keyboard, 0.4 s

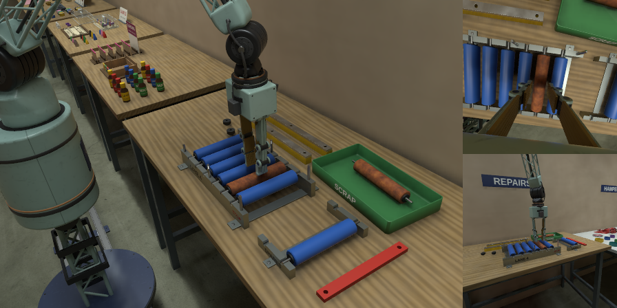R 9 613 913, 0 100 0, 50 0 -87, 44. Base. Camera 715, -5 54 84, 100 10 0

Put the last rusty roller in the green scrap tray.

> a1 f14
